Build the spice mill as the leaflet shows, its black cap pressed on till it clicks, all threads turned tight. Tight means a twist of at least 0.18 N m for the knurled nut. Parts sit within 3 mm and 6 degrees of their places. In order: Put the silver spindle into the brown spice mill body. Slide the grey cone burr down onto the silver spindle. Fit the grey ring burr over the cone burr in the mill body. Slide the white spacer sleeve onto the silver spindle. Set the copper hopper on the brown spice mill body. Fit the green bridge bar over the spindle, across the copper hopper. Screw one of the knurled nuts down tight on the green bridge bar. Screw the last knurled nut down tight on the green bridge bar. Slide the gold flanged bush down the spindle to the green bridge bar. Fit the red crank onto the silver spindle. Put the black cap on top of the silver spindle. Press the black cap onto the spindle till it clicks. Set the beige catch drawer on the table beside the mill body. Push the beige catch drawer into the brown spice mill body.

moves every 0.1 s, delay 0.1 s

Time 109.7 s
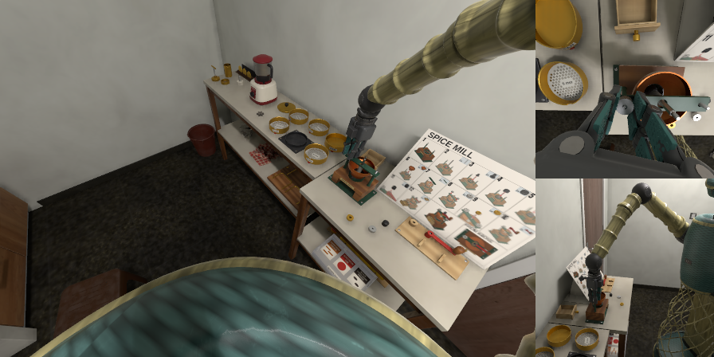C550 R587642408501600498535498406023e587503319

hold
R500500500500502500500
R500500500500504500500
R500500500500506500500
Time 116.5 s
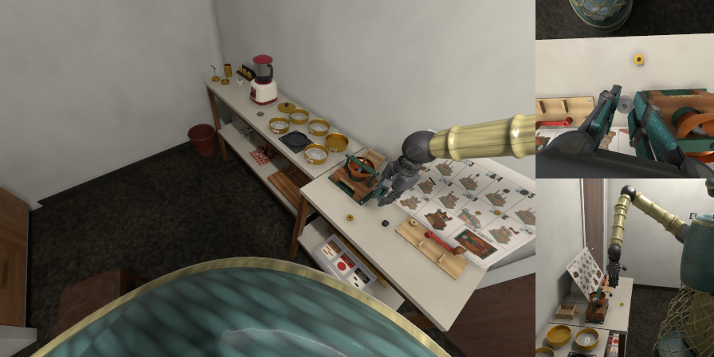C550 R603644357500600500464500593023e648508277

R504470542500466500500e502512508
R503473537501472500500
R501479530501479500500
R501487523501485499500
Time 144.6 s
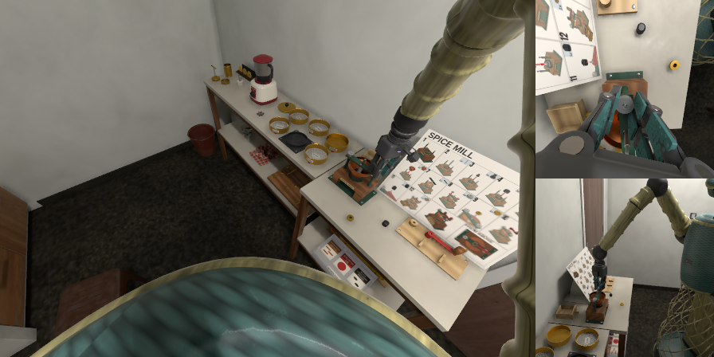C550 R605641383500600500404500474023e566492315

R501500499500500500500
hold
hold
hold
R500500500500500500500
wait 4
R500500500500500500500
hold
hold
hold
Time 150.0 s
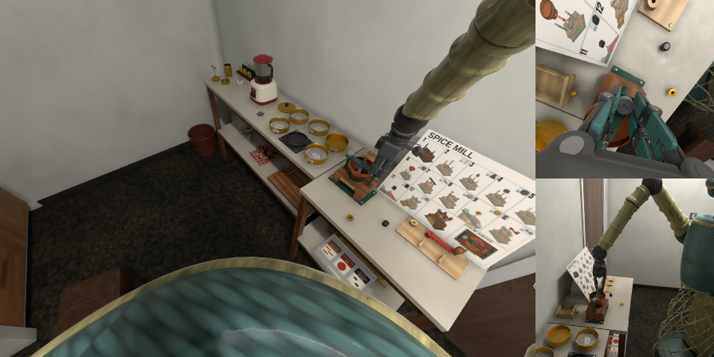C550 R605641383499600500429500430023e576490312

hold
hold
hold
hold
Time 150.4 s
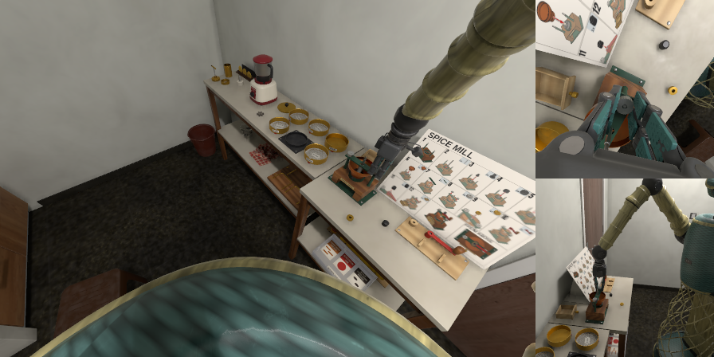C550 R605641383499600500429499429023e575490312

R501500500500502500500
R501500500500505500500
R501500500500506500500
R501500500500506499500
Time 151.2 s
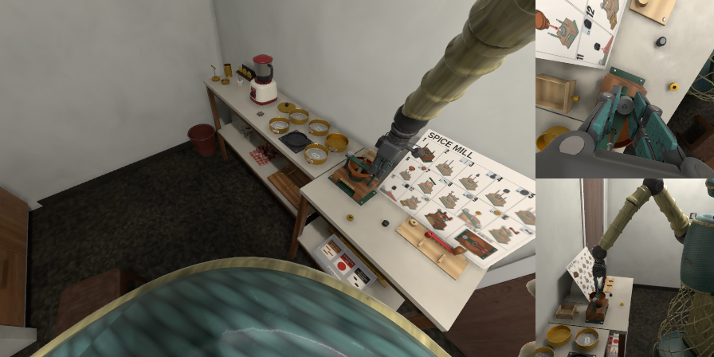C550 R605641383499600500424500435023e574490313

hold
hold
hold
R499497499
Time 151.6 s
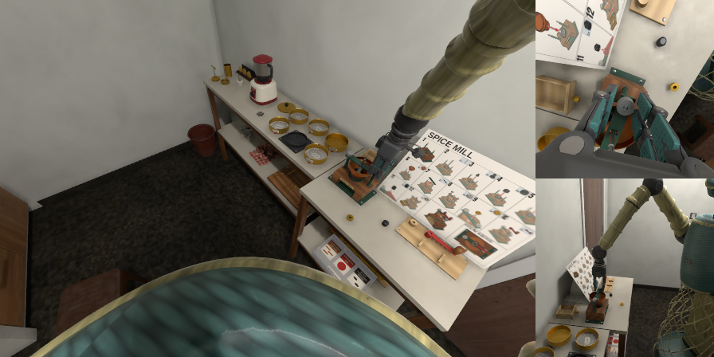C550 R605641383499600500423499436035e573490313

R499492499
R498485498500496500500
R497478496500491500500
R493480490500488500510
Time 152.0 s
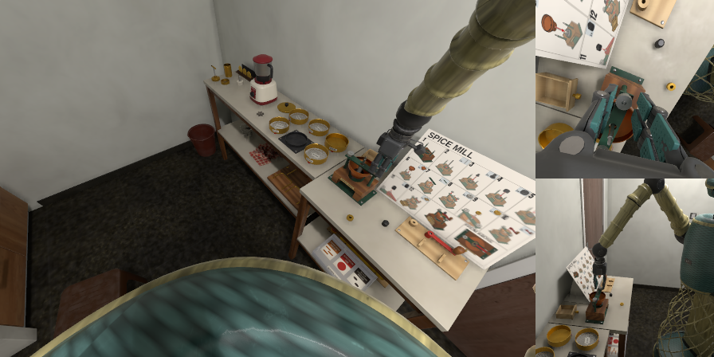C550 R605637382499600500426500433035e573488311

R487488483500485500500
R480501475500479500500e507486485
R476511469500471500500e512489486
R475517466500466500500e513493489
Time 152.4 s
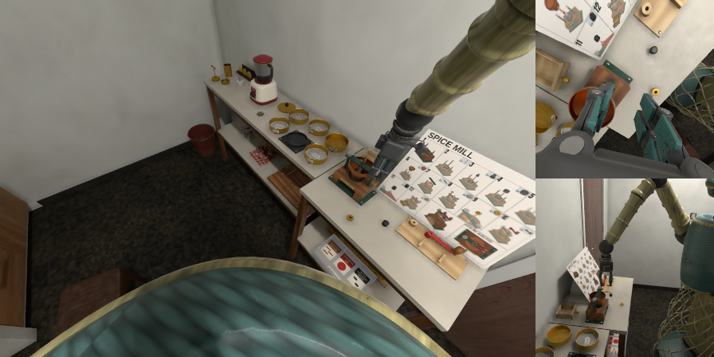C550 R599634374499600501447500415045e574481304

R474518465500464500500e513495491
R475521467499464500500e513499496
R477527470499464500500e513506503
R483536477500464500500e513516512
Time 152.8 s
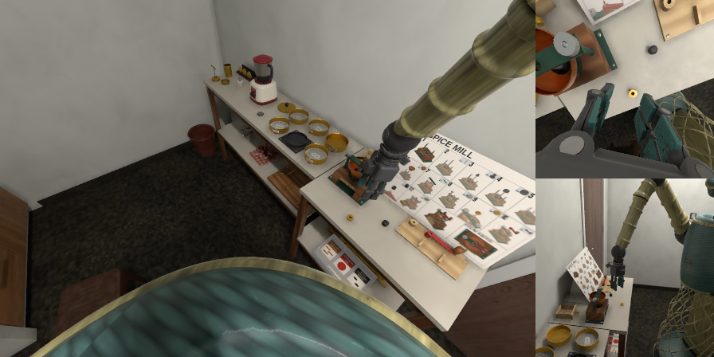C549 R588643359500600500500500400045e579479301

R490543487500466500500e514526522
R495545494499472500500e513531526
R499540499500480500500e509530523
R500530500500488500500e504523517
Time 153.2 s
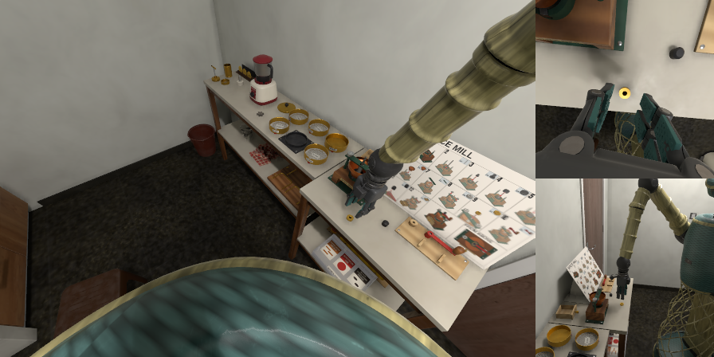C550 R584661353500600500545500411045e584489309

R500517499e501514511
R500509499e499507506
Re499503503
hold
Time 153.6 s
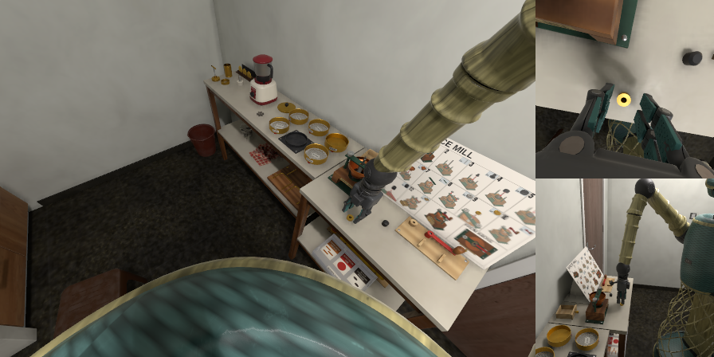C550 R584668353500600500551500414045e586496314

hold
R499500500
hold
hold
R499503499
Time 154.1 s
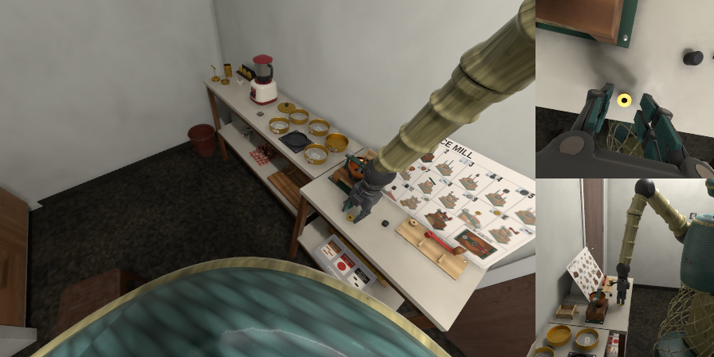C550 R584669353500600500551500414045e585496315

R498506499
R498510498
R498513498501500499500
R498511499
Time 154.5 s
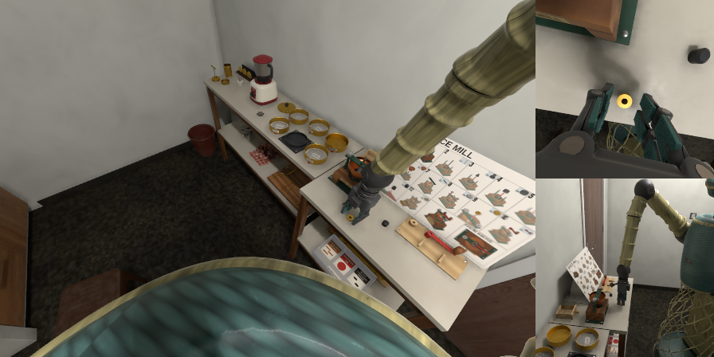C550 R583672353500600500551500414045e585498316

R499507500500500500500
R500503500
hold
R500500500500500500460
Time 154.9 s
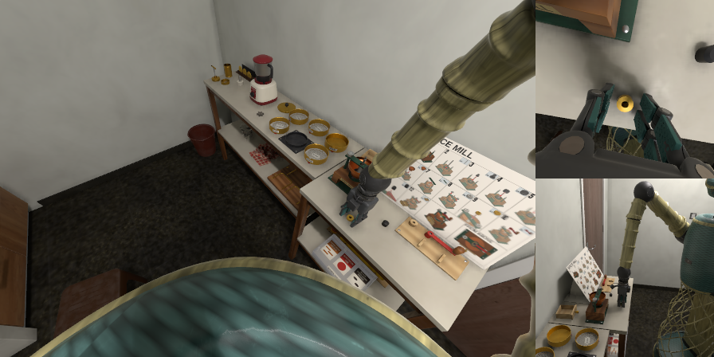C550 R583675353500600500551500414045e583501318

R499500500500500500460
R500500500500500500460
R500500499500500500468
hold
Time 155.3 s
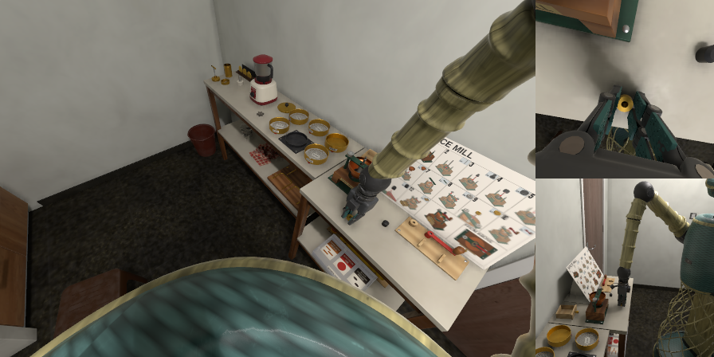C550 R583675353500600500551500414022e584501318

hold
hold
hold
R500495501500499500500
R500488501500497500500
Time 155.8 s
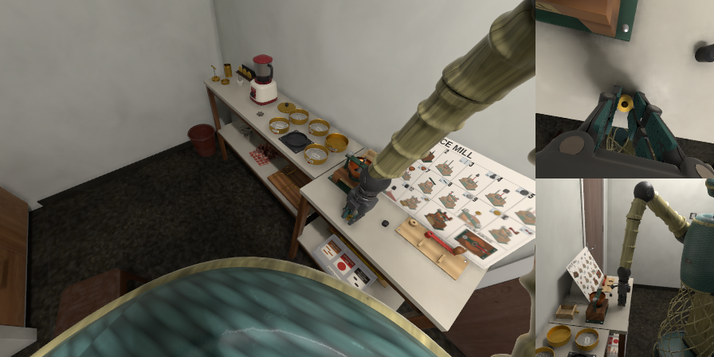C550 R583675353500600500551500414022e584501318

R500477501500494500500
R501467504500489500500e511477479
R503458511500481500500e519474472
R506452518500475500500e527475468
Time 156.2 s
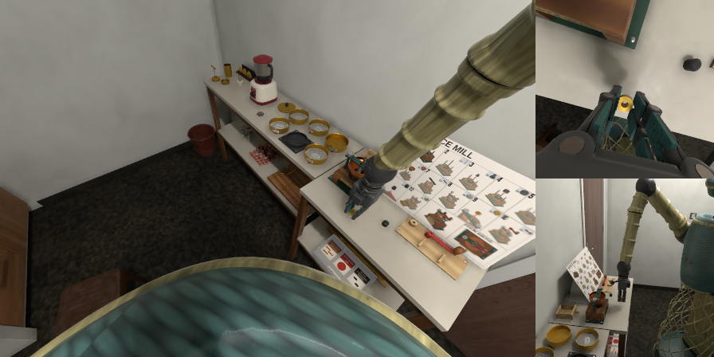C550 R583663354500600500562500422022e586494313

R508451527500469500500e536482469
R511455535500466500500e541493474
R513459540500464500500e543503479
R513462543500463500500e541511485
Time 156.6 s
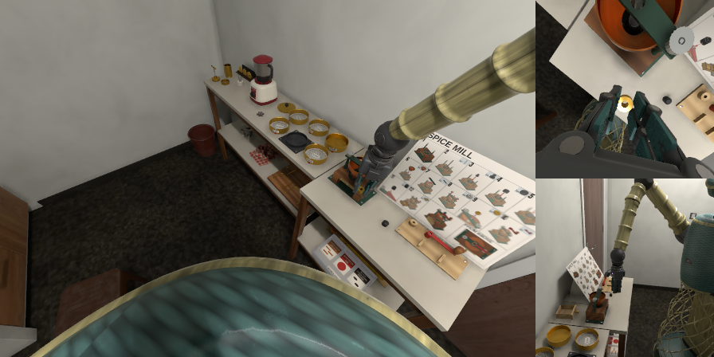C549 R587642367500600500591500459022e600486300

R513463544500464500500e537515491
R513465542500467500500e530516495
R511469538500473499500e521514499
R509475531501479499500e513512501
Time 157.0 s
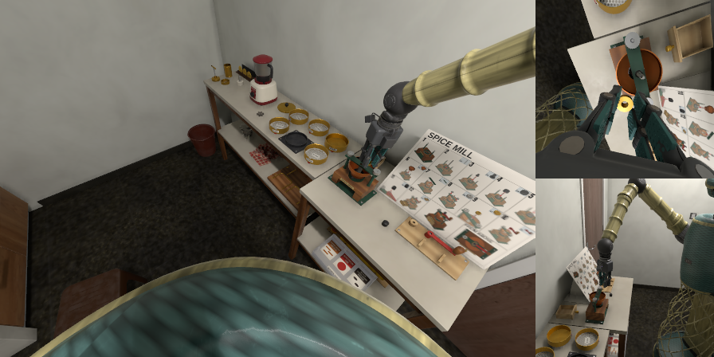C550 R593626386500600500599500510022e616491295

R506484523501486500500
R504494516500491500500
R502508509500493500500
R500519504500493500500
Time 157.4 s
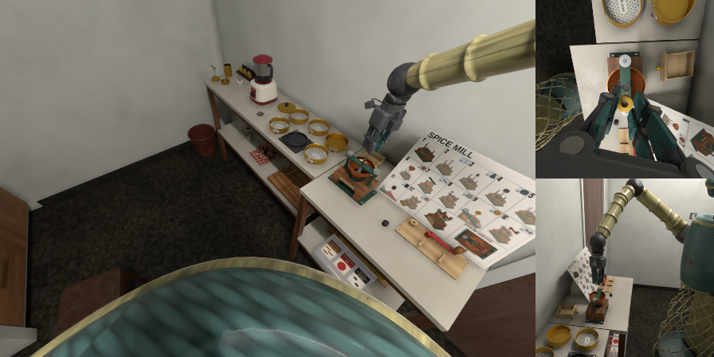C550 R596621395500600500595500530022e620496296

R500519501
R500513500501499500500
R499506499
R499502499
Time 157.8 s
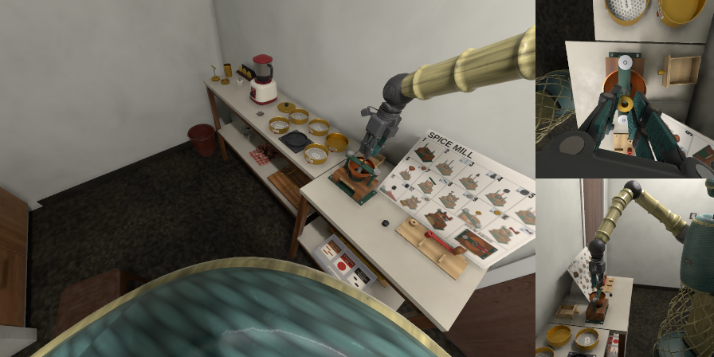C550 R596628395500600500594500535022e621500299

hold
hold
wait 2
R500500500
R500502499
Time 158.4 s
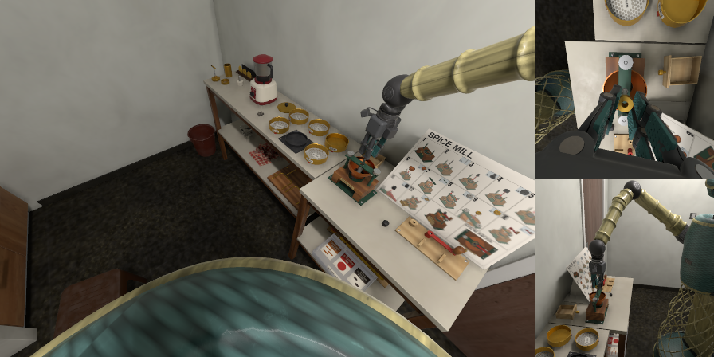C550 R596628395500600500594500535022e621500299

R500504499
R500505500
R500505500
R500505500
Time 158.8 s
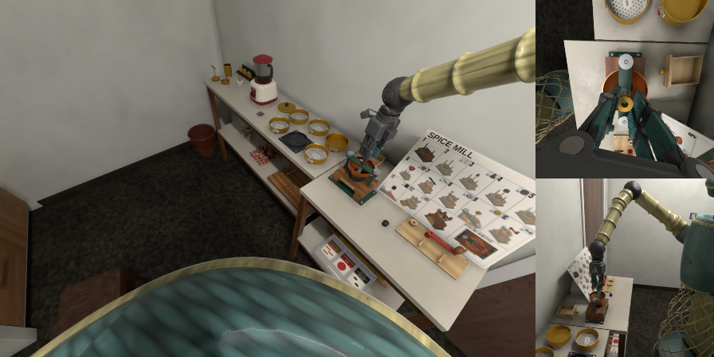C550 R596630395500600500594500535022e621501300

R500505500
R500505500
R500506500
R499506500
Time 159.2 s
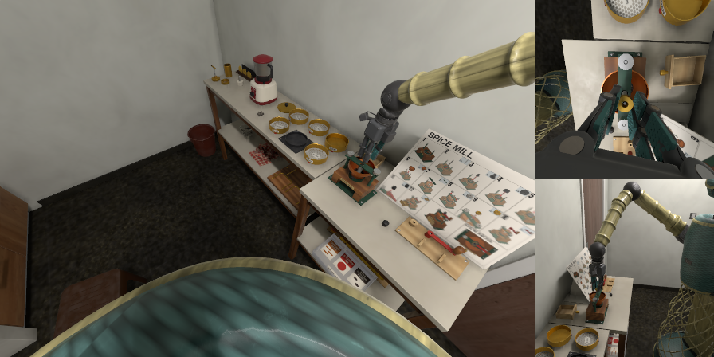C550 R596632395500600500594500535022e621502301

R498505500
R499505500e502505502
R499505500e503505502
R500505500
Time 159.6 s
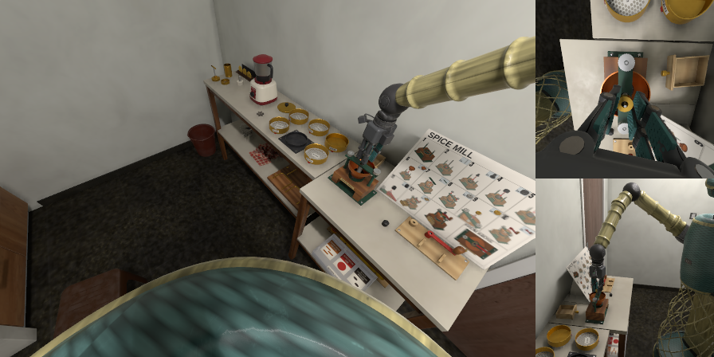C550 R596635395500600500594500535022e621504302

R500505500
R499505500
R499505500
R500505500
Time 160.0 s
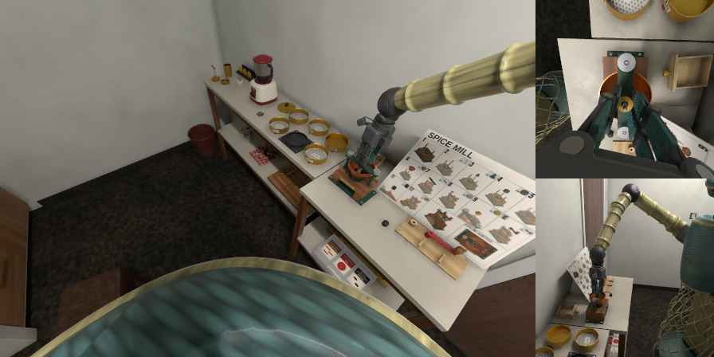C550 R596637395500600500594500535022e621505303

R500505500
R500505500
R500506500
R500506500
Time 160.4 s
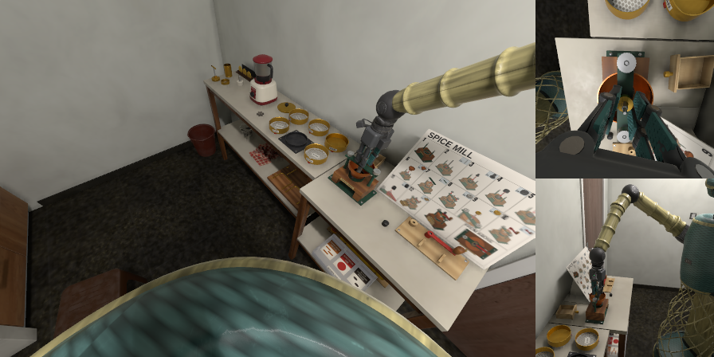C550 R596640395500600500594500535022e621506304

R500500500
hold
hold
hold
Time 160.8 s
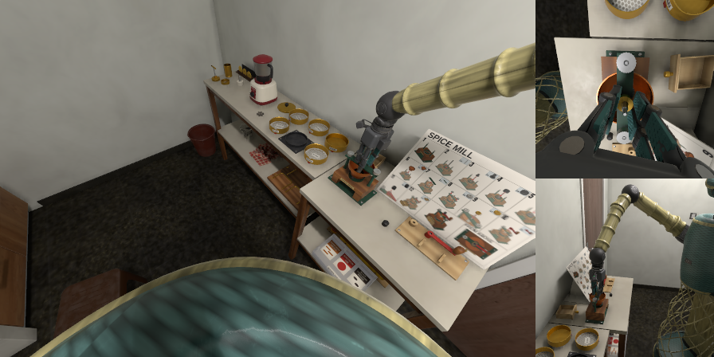C550 R596640395500600500594500535022e621506304

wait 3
R499502500
R499504500
hold
hold
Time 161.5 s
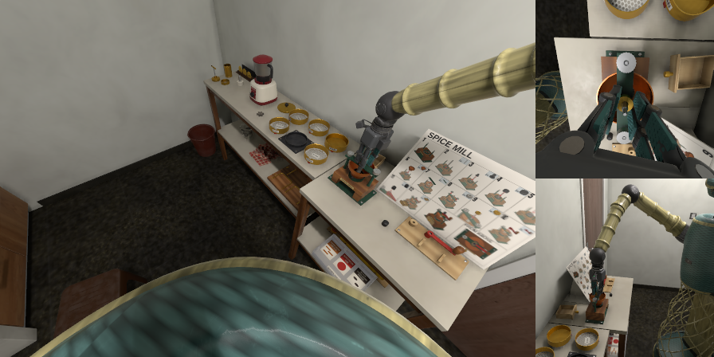C549 R596640396500600501594499535022e621507304

R500505500
hold
R499503500
R500503500
hold
R500502499
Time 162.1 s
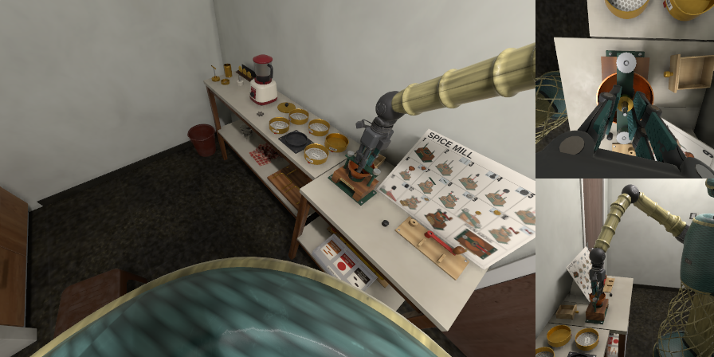C549 R596640395500600501594500535022e621506304

R499502499
hold
R499502500
hold
R499503499
hold
R498502499
R498502500
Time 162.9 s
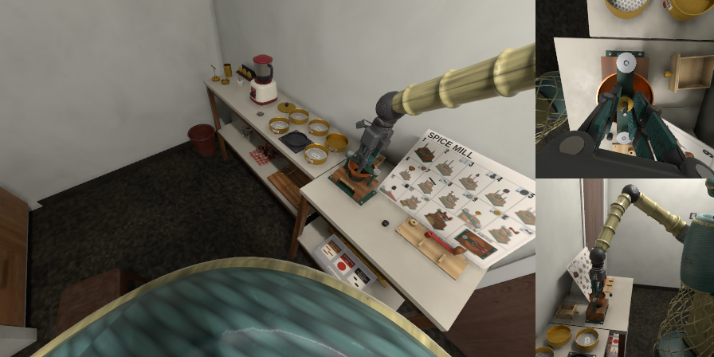C550 R596640395500600501594499535022e620506304

hold
R498503501
hold
R499502501
hold
R500502501
R501502501
hold
R501502500
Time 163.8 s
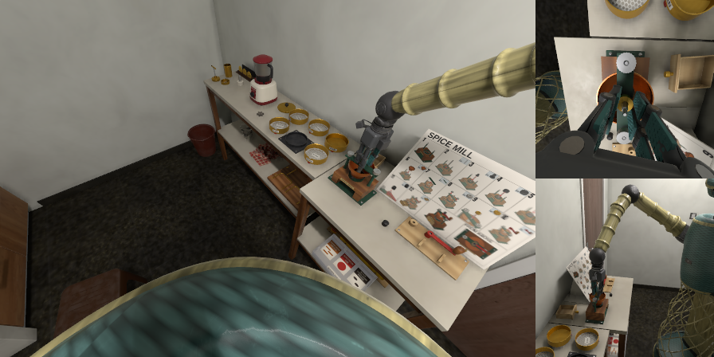C549 R596640396500600500594500535022e621507304

R501503499
hold
R501502498
R500502498
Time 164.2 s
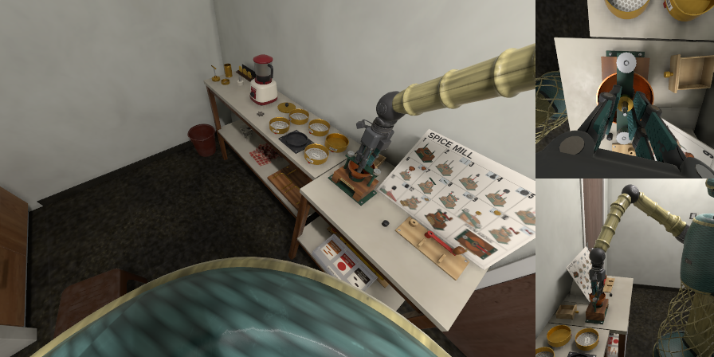C550 R596640395500600501594500535022e621507304

R499502497
R499503497
hold
R497502499
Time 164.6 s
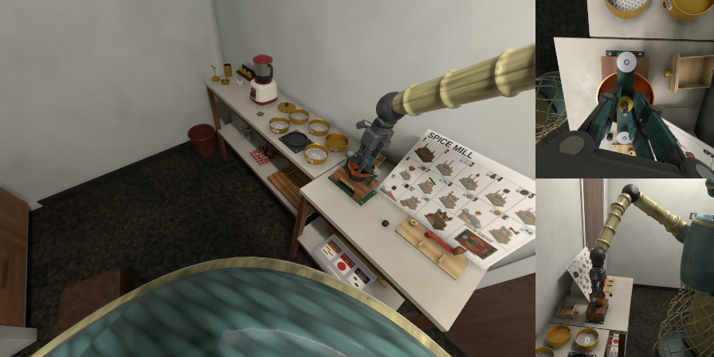C550 R596640395500600501594499535022e621506304

hold
R496503499
R496502501
hold
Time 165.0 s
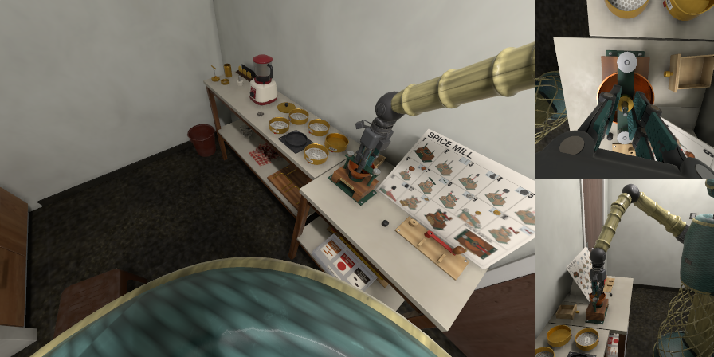C550 R596640395501600501594499535022e620506304

R496502502
R496502504
R497502504
R498502501
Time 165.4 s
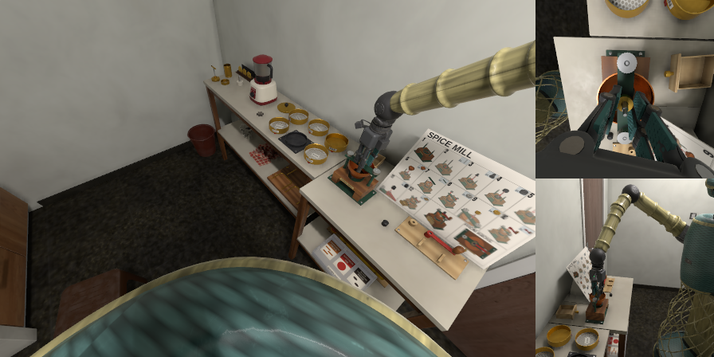C549 R596640396501600500594499535022e619506305

R498502500
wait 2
R498502500
R499502501
R499502502
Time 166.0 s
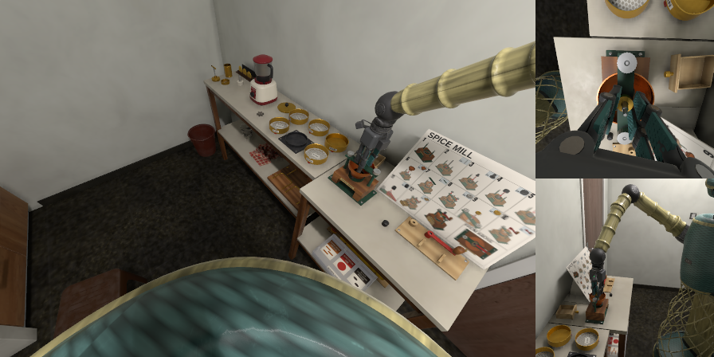C550 R596640395501600500594499535022e620506304

R500502503
R501502503
R502502503
hold
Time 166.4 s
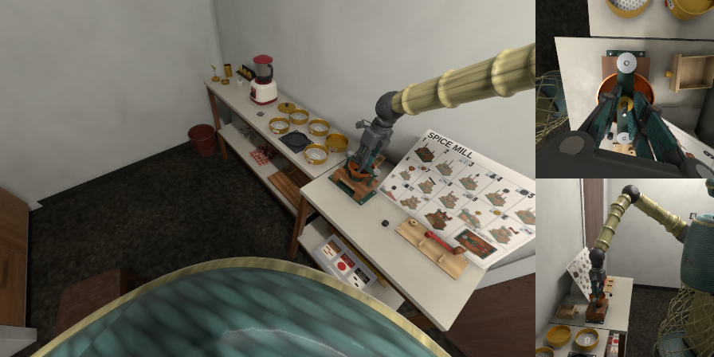C549 R596640396500600500594500535022e621507305

R500502501
R500502500
hold
R500503500
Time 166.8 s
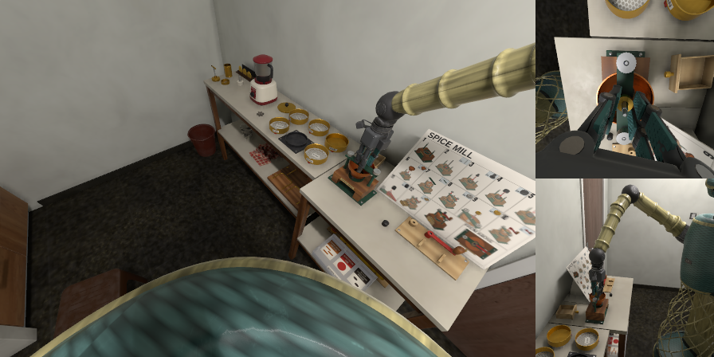C550 R596640395500600500594500535022e621507304

hold
R499502500
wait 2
R499503499
hold
